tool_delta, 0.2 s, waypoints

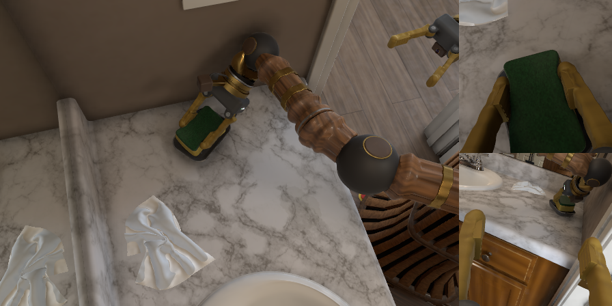R 396 701 538, -83 8 -55, -55 1 84, 100. L -45 788 413, -58 66 -47, -69 -10 72, 48. Camera 841, 3 91 42, 100 -3 0

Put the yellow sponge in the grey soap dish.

R500500500 L492499508500500500499
